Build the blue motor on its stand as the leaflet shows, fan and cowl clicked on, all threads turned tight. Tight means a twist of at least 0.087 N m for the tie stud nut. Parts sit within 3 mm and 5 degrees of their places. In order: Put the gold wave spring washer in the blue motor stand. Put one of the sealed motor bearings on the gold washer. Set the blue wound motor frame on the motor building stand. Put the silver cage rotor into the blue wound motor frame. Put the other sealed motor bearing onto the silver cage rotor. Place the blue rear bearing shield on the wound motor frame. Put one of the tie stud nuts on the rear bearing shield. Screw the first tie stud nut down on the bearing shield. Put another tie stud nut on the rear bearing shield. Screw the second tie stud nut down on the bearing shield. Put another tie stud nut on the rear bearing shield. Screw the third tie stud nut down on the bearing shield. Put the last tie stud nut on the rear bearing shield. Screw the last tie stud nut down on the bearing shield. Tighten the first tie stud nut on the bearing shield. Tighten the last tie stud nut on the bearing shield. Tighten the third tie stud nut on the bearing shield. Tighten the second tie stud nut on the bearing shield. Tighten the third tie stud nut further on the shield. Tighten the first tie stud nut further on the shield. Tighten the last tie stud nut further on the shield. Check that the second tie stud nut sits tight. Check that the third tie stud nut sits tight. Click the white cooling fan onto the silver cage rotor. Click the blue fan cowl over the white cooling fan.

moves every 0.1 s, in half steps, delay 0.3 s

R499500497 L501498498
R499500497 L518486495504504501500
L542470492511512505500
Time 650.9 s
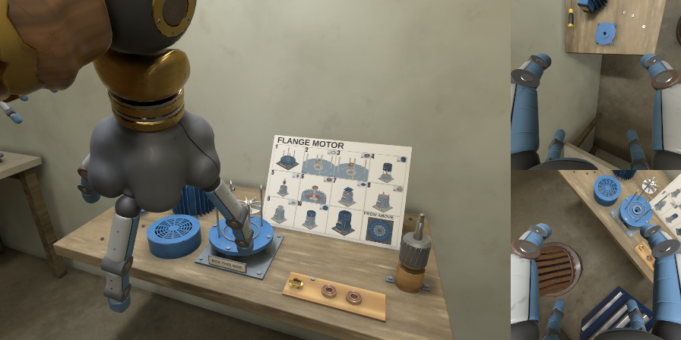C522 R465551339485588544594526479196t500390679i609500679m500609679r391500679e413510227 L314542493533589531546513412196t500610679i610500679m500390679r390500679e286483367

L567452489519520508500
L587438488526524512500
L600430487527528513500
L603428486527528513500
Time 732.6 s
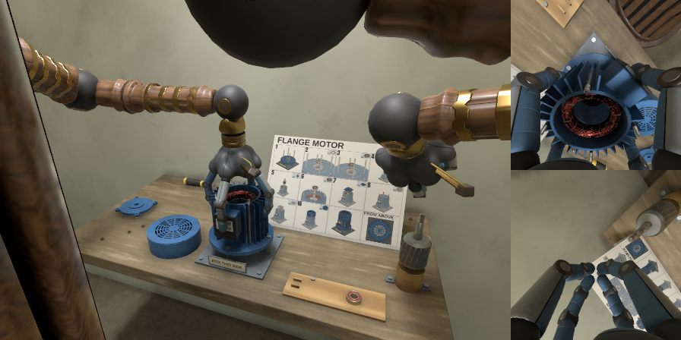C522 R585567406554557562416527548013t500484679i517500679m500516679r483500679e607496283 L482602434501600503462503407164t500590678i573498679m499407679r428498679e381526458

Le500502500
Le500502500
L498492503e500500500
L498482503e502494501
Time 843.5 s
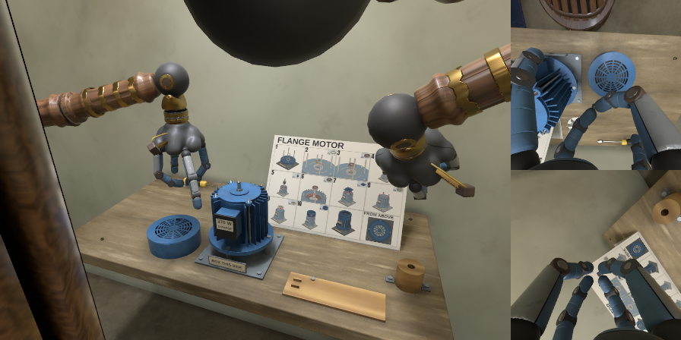C522 R586567406554557561417527548019t500481679i519500678m500519678r480500678e608466304 L448588444500600500413500450004t500511662i621500674m500488662r378500674e346541443

L561484462500424500500e582512511
L551504467501438498500e555494515
L528530480501464498500e514474519
L508540491499486497500e489470517
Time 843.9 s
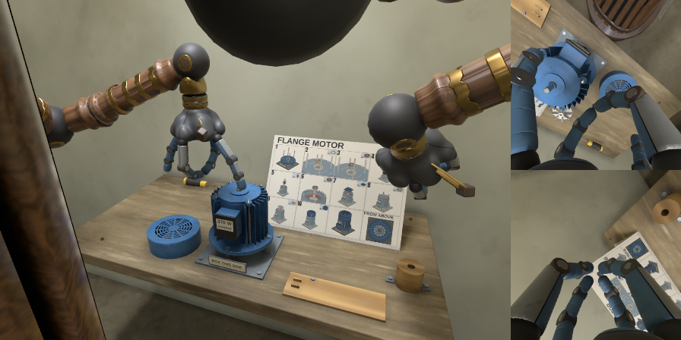C522 R586567406554557561417527548019t500481679i519500678m500519678r480500678e608466304 L462579435499600500456500410004t500511662i621500674m500488662r378500674e366547445

L498524499e489482509
L496504499498500499500
hold
hold
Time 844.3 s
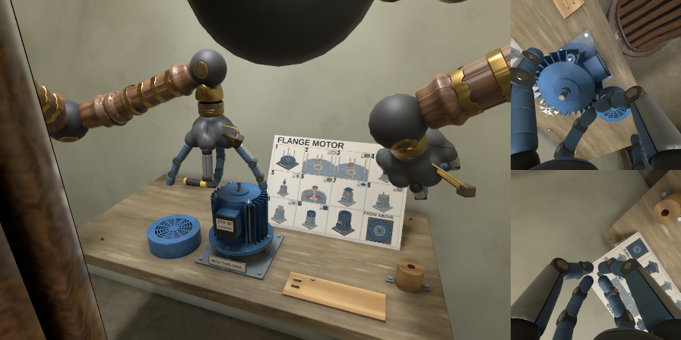C522 R586567406554557562417527548019t500481679i519500678m500519678r480500678e608466305 L469584431499600501486501401004t500511662i621500674m500488662r378500674e372543449

L498500499
hold
L497500498
hold
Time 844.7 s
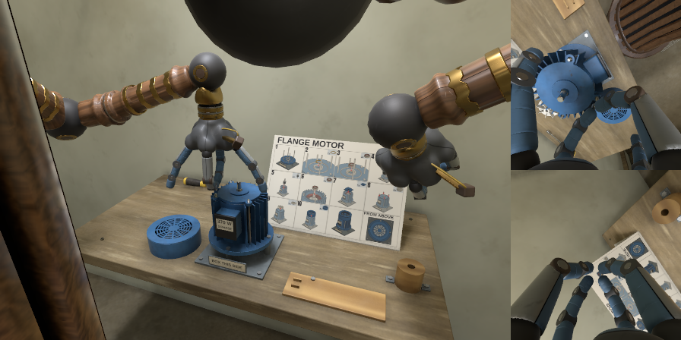C522 R586567406554557562417527548019t500481679i519500678m500519678r480500678e608466304 L469584431499600500486500401004t500511662i621500674m500488662r378500674e371543449

hold
L498500499
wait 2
L494506498e493494503
L492516497501500498500e488488504
L492518497e487486506
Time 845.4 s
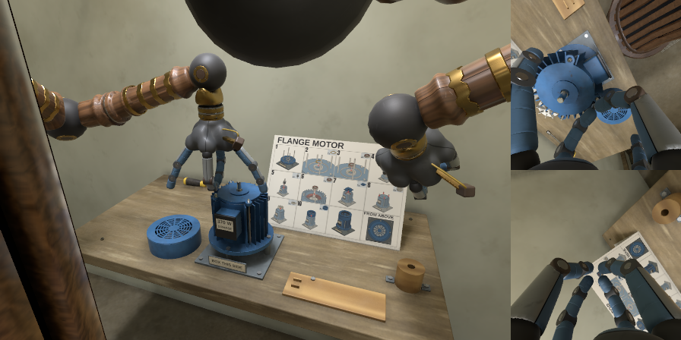C522 R586567406554557562417527548019t500481679i519500678m500519678r480500678e608466304 L469585431499600500486500401004t500511662i621500674m500488662r378500674e371543449

L494518498e488484507
L496516499t500497497m499504498e492480509
L496514499e493480510
Le496488507
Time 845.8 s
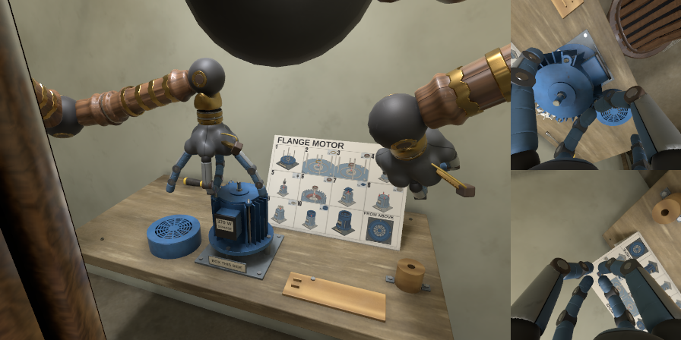C522 R586567406554557562417527548019t500481679i519500678m500519678r480500678e608466304 L469588430500600501486501401004t500511662i621500674m500488662r378500674e369541450

hold
hold
L498502499500538493500t500496498m500505497
L500502500502578487500t500495496i499500501m500508495r502500501
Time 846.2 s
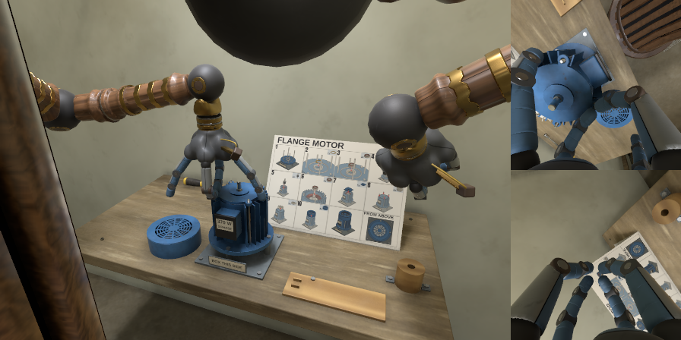C522 R586567406554557562417527548019t500481679i519500678m500519678r480500678e608466304 L468590431500600501486501401004t500511662i621500674m499488662r378500674e368537452

L499502502503596488500i497500502m501508495r504500502e471458515
L499502502507600493500t500494496i496500502r505500502
L500502500512602501500i496500502
L500502500516604505500e521430530
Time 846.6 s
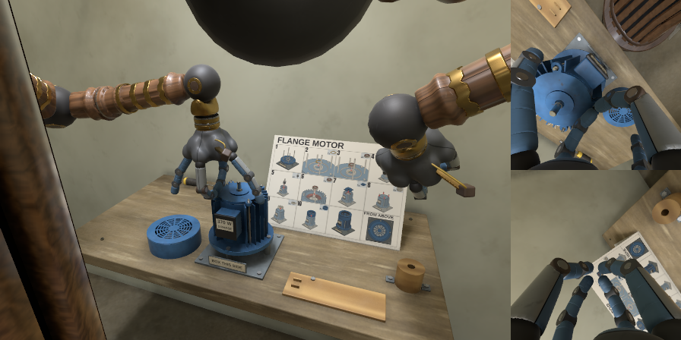C522 R586567406554557562417527548019t500481679i519500678m500519678r480500678e608466305 L469590431505600500459502409004t500511662i621500674m498488662r379500674e364535452

L501502498520606506500
L499502497521606504500
L498502499519606503500e508432520
L498502499519608500500
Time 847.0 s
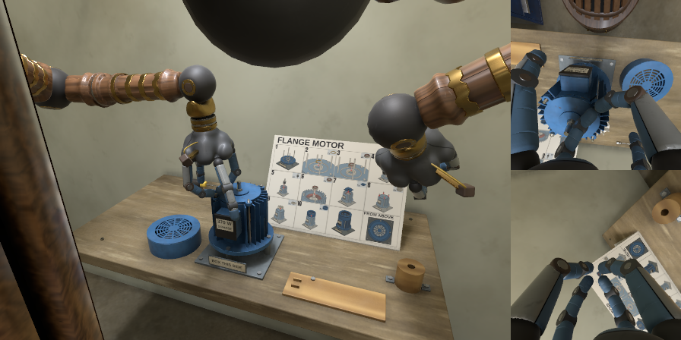C522 R585567406554557562417527548019t500481679i519500678m500519678r480500678e608466304 L469590431507600503408507463004t500511662i617500677m499488662r384500676e364522458

L498502499516604498500
L498502499513600499500e486440507
L497502501510596499500
L497502501506592502500
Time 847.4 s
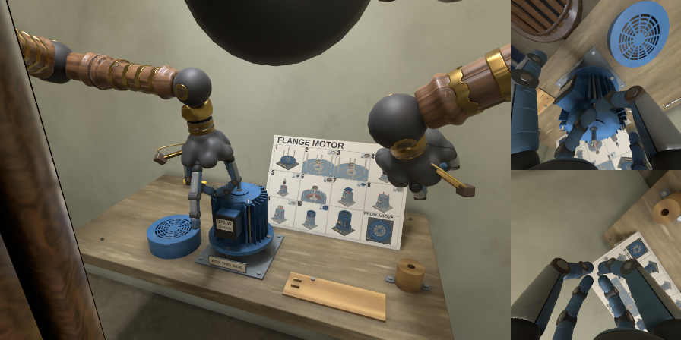C522 R586567406554557562417527548019t500481679i519500678m500519678r480500678e608466304 L469590431511599512409505542004t500511662i616500677m499488662r384500676e366507462

L497502501505590503500
L500502500507590504500e513438506
L500502500506588506500
L500500500506588509500
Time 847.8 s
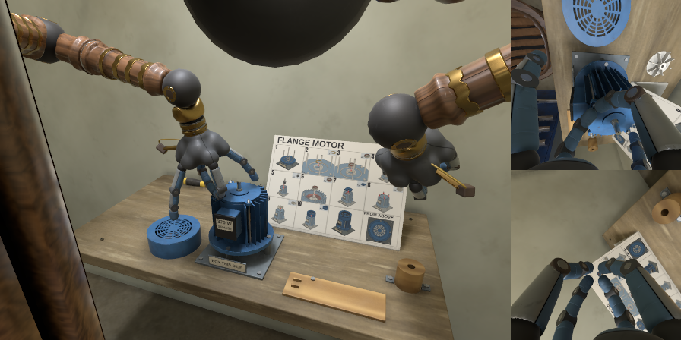C522 R586567406554557562417527548019t500481679i519500678m500519678r480500678e608466304 L469590431519598508460500592004t500511662i616500677m499488662r384500676e363494463

L500500500508592510500
L500502500512594510500
L500502500514596512500e560450504
L500502500517600511500
